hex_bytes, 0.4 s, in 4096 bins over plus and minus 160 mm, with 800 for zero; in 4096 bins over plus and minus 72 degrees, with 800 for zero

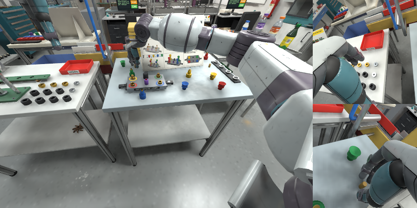R -139 346 723, 0 100 0, -58 0 82, 23, tips 21 36 153, 33 80 155, 9 80 154. L -333 110 410, 0 100 0, 62 0 -78, 119, tips 22 14 152, 30 -130 154, 6 -130 154. Base. Camera 375, 0 71 71, 100 0 0

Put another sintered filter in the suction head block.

7FE803804800800800E1C7FF8468008007B48008007B6800800800800800800800000800800800800800800800800800800800800
